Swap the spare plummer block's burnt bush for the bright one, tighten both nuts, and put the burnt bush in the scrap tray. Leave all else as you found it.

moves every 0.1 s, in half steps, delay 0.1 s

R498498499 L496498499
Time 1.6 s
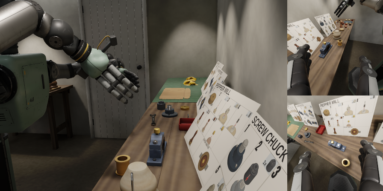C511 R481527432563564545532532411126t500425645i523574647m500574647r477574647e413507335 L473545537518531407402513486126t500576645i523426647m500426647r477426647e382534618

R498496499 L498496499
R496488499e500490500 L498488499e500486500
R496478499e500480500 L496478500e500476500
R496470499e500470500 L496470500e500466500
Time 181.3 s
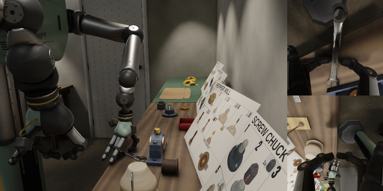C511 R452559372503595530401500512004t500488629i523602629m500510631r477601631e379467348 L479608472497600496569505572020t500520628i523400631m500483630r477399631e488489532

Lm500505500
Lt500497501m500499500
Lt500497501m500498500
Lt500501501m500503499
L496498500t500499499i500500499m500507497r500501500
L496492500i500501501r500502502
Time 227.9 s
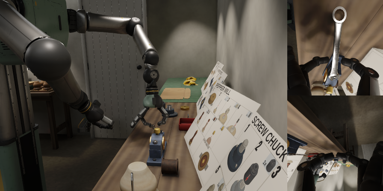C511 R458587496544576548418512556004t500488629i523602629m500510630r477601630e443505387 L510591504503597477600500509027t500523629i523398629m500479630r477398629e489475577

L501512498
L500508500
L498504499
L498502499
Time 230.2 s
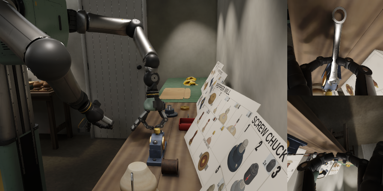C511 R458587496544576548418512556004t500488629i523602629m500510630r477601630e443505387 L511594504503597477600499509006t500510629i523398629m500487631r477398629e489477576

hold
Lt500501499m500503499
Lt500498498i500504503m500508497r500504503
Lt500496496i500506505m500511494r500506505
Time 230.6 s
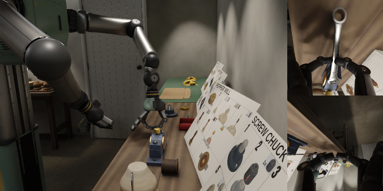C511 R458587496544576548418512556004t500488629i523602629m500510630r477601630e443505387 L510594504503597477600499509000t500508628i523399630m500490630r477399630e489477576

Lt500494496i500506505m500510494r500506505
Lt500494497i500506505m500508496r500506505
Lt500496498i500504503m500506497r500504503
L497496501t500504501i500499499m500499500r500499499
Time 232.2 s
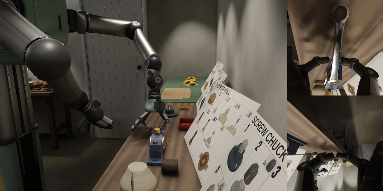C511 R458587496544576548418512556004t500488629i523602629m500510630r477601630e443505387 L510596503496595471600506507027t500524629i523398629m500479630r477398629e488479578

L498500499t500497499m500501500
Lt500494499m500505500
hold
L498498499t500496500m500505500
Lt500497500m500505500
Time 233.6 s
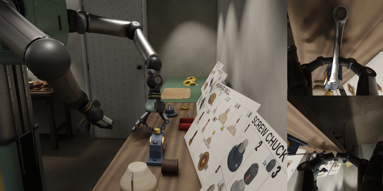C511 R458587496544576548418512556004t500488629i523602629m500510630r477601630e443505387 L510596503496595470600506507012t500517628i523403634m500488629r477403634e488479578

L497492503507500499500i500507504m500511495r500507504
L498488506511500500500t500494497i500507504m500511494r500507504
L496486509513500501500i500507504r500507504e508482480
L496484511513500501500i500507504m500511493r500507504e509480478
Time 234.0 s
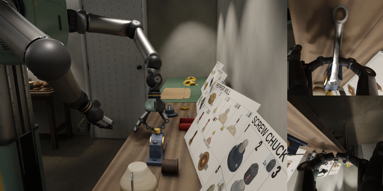C511 R458587496544576548418512556004t500488629i523602629m500510630r477601630e443505387 L510595504496597475600505507012t500517629i523412640m500488630r477411639e489478576

L494484510514500501500i500507504r500507504
L493484512514500501500t500492496i500506503m500513493r500506503
L493482512514500501500
L494482515514500501500
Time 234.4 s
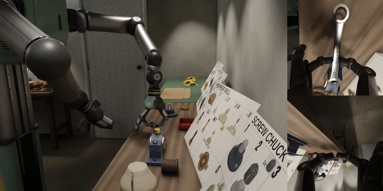C511 R458587496544575548418512556004t500488629i523602629m500510630r477601630e443505387 L509592507495599486600506507012t500517629i523420644m500488631r477420644e491473571

L495484513513498501500i500502501r500502501
L495490507508500501500
L495496502504500500500
hold
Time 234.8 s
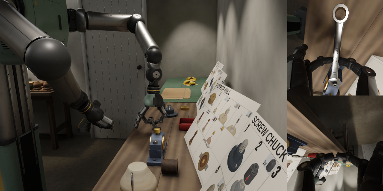C511 R458587496544575548418512556004t500488629i523602629m500510630r477601630e443505387 L508589509495600494600506508011t500517629i523422645m500488631r477422645e491471569

hold
hold
R494502489500494500500e483502478 L492490499505494504500
R489504478500488500500e468502461 L483484500508486507500
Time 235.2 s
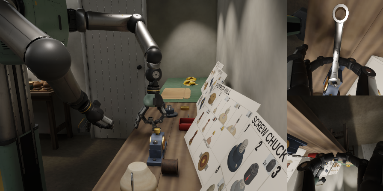C511 R457587496544575549418512556004t500488629i523602629m500510630r477601630e443505387 L508589510495600495599506509011t500517629i523423645m500488631r477422645e491471569

R491502479e475500471 L473484493508478507500
R495498491500496500500 L467488491506472507500
R496498499 L463492490502468505500
L465498490501466503500
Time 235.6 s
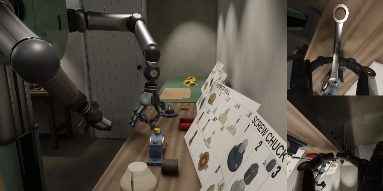C511 R456587492541576551415512551004t500488629i523602629m500510630r477601630e439505382 L501587508490599498595511530011t500517629i523423645m500488631r477422645e492472568

L464500488500464500500
L468500483500466500500
L468498479500466500500e500512494
R498500499 L468498477500466500500e500510494
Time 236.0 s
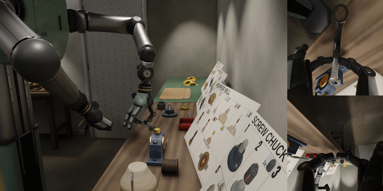C511 R456587493541576551415512551004t500488629i523602629m500510630r477601630e439505382 L495587504490599495583511554011t500517629i523423645m500488631r477422645e491475569

L472498474500464500500e500512494
L474500474500466500500
L476500473500466500500
L475500471500466500500
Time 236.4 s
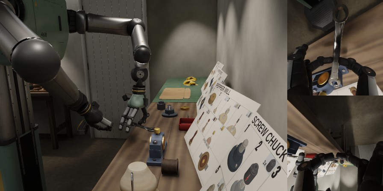C511 R456587493541576551415512551004t500488629i523602629m500510630r477601630e439506382 L489587498492599493566511574011t500517629i523423645m500488631r477422645e491478567

L478498470500466500500
L481500471500468500500
L488500476500474500500
L490500483500482500500
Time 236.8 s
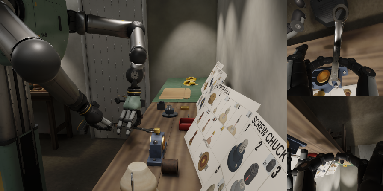C511 R456587493541576551415512551004t500488629i523602629m500510630r477601630e439506382 L486588492494599491547511588011t500517629i523423645m500488631r477422645e491482564

L493498491500490500500
hold
hold
hold
hold
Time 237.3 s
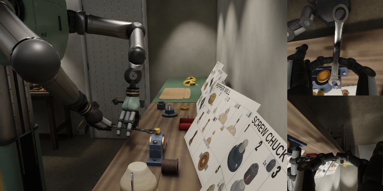C511 R456587493541576551415512551004t500488629i523602629m500510630r477601630e439506382 L485588491494599491543511590011t500517629i523423645m500488631r477422645e491482563

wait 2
R499500504 L499498502
hold
R497498501
hold
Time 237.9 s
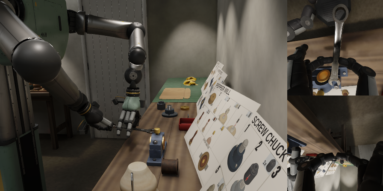C511 R456587493541576551415512551004t500488629i523602629m500510630r477601630e439506382 L485588491494599491543511590011t500517629i523423645m500488631r477422645e491482563

R498500499
R502502501 L502500501498498499500
R507502503 L506504500497498501500
R513502505 L509504499
R516502504 L509502499
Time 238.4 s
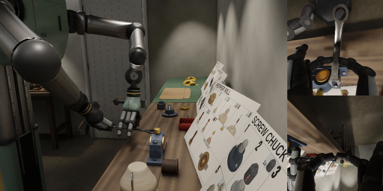C511 R457588493541576551415512551004t500488629i523602629m500510630r477601630e439506383 L486588491494599490542512590011t500517629i523423645m500488631r477422645e491483564

R516502502 L512500498
R514502501 L512498498
R514500503 L510496497
R516498504 L511496500
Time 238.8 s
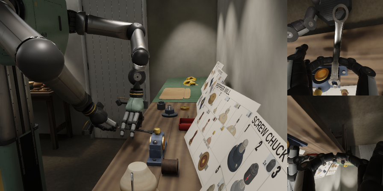C511 R462588494541576551415512551004t500488629i523602629m500510630r477601630e441505384 L489589490493599490542512590011t500517629i523423645m500488631r477422645e491483563

R517498505 L511498500
R518500503 L509498499
R516500502 L507498499
R512498503
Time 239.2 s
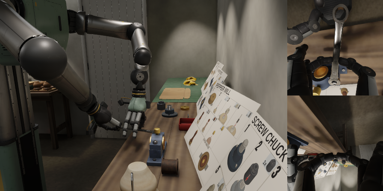C511 R465589494541576551415512551004t500488629i523602629m500510630r477601630e442504385 L491589490493599490542512590011t500517629i523423645m500488631r477422645e491483562

R506498502 L500498500t500493497m500514491
R502498501 L500498500
hold
hold
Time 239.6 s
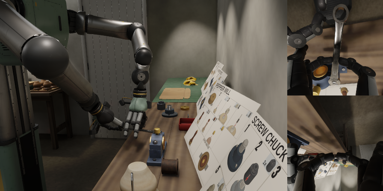C511 R467588495541576551415512551004t500488629i523602629m500510630r477601630e443504385 L492589490493599490542512590011t500517629i523423645m500488631r477422645e491483562

hold
R501500509e507498509 L501498503500502500500e501492496
R503500519501504498500e512502520 L500498504500504500500
R506498524501506498500e511508522 L502498505500506500500
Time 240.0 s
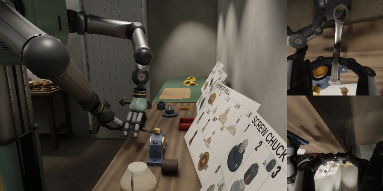C511 R468588496542576551415512552004t500488629i523602629m500510630r477601630e443504386 L492589490493599490543512589011t500517629i523423645m500488631r477422645e491482562

R505500519500506500500e508510518 L502498505498506499500
R504498512
hold
hold
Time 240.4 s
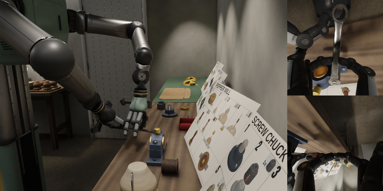C511 R469588499543575549417512555004t500488629i523602629m500510630r477601630e445505390 L493589491493599489546513588011t500516629i523423645m500488631r477422645e491481562

R499500502 L501498503501502498500
R500500504500502500500
R501500509 L500498504500502500500
R503498510500502500500 L500498504500502500500
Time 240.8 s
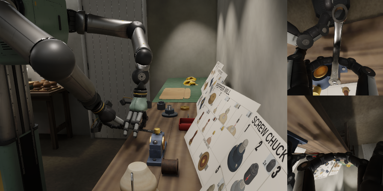C511 R469589500544575549418512555004t500488629i523602629m500510630r477601630e445506391 L493589491493599490547512587011t500517629i523423645m500488631r477422645e491481562

R501498507500502500500
Rm500501501
Rt500500501m500501502
hold
R501498507500502500500
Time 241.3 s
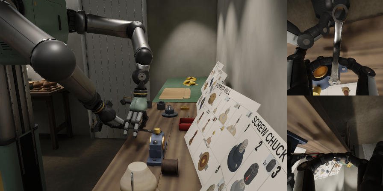C511 R470588500544575549418512556004t500488629i523602629m500510630r477601630e445506391 L493589491493599490547512587011t500517629i523423645m500488631r477422645e491481562

R505498515500506500500 L502498505500506500500
R508498523500510500500 L503498510500510500500
R508498518500508500500 L503498508500508500500
hold
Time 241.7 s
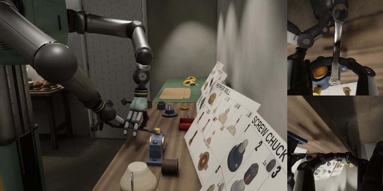C511 R470588502546576546421512560003t500488629i523602629m500509630r477601630e446508393 L493589492493599490551512585011t500517629i523423645m500488631r477422645e491481563

Rm500502502
hold
R501498507
R507500516500506500500 L502498505498506499500
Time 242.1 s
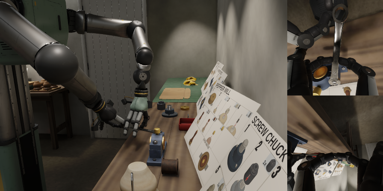C511 R471588503546576546421512560003t500488629i523602629m500510630r477601630e446508394 L493589492492599491552512585011t500517629i523423645m500488631r477422645e491480563

R512500524500514500500 L504498510498514499500
R516498530500516500500 L506498513500516500500
R516498530501516498500 L506498513500516500500
R512498520501510498500 L503498508
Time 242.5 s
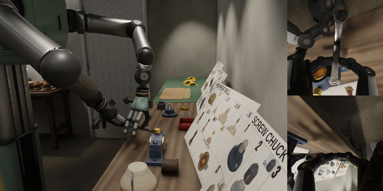C511 R473589507551576541428512568003t500488629i523602629m500510630r477601630e446513400 L495589494492599491561512578011t500517629i523423645m500488631r477422645e491479563

hold
Rm500503502
Rm500503503
R504498506500502500500 L499498502500502500500
R509498514500508500500 L502498505500508500500
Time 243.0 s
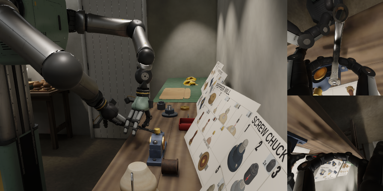C511 R473588508552575540429512569003t500488629i523602629m500510630r477601630e446513401 L495589494491599491562512578011t500517629i523423645m500488631r477422645e491479564

R515498523500514500500 L507498509500512500500
R519498527500516500500 L508498512500514500500
R519498527500516500500e501518535 L508498512500514500500
R514500519e503510525 L505498509500510500500
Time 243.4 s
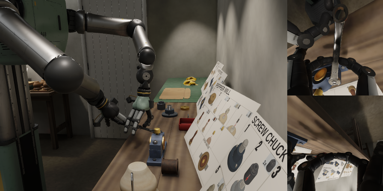C511 R476588511555576535436511576003t500488629i523602629m500510630r477601630e446517407 L496589496491599492569512572011t500517629i523423645m500488631r477422645e492478564

hold
L499498502
Rm500504503
R505498504498502499500
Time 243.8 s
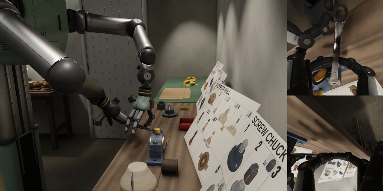C511 R477588513556576534438511577003t500488629i523602629m500509630r477601630e446518408 L497589497490599493571512569011t500517629i523423645m500488631r477422645e492478563

R512498513498508499500 L502498505498506499500
R518498520500514500500 L507498509498512499500
R523498524501516498500 L509498510500516500500
R523500524501516498500 L509498510500516500500
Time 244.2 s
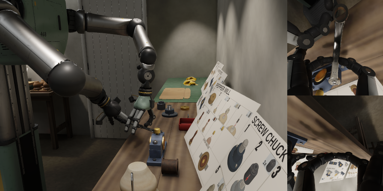C511 R479588515558576530443512581004t500488629i523602629m500510630r477601630e445521412 L498589498490599493575512565011t500517629i523423645m500488631r477422645e492477564

R516498515500510500500 L506498507500510500500
R508498507
hold
hold
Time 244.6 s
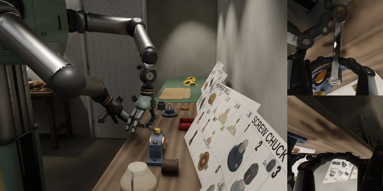C511 R481588517560576526448512584004t500488629i523602629m500510630r477601630e445523415 L499589499489599494579512560011t500517629i523423645m500488631r477422645e492477563

R515498512500508500500 L504498506500506500500
R522498520500514500500 L508498507500512500500
R526500521500516500500 L509498510500516500500
R524500520500516500500t500500499 L510498508500516500500
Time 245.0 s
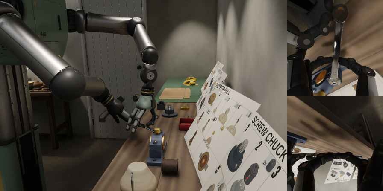C511 R483588518561576523452512587004t500488629i523602629m500510630r477601630e444525418 L499589499489599495582512556011t500517629i523423645m500488631r477422645e492476563

R518498514500512500500 L506498507
Rm500504504
hold
R507498503501500498500t500500501m500505504
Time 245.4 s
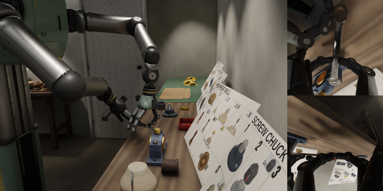C511 R485588520562576519459512590003t500488628i523602629m500509630r477601630e443527422 L501589500489599495586512550011t500516629i523423645m500488631r477422645e492476563

hold
hold
R516498509500508500500m500505504 L505498504498508499500
R526498517500514500500 L510498508498514499500
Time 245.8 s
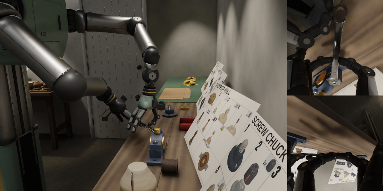C511 R485588520563576519459512590003t500489629i523602629m500510630r477602630e443527423 L501589500489599495586512550011t500517629i523423645m500488631r477422645e492475563

R531498519500518500500m500505504 L512498509500516500500
R528498517500516500500 L510498508500514500500
R520498510500510500500 L507498505500508500500
R513498505t500499500
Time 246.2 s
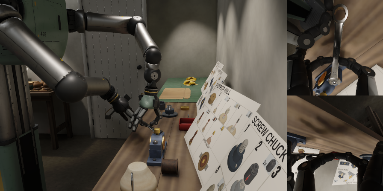C511 R490588523564576512468512594003t500489629i523602629m500510630r477602630e442529429 L503589502488599496591512541011t500516629i523423645m500488631r477422645e492475562

Rm500506505
L499498502500500500500
R509500504501502498500 L501498503500502500500
R519500507501508498500 L505498504500508500500e500490494
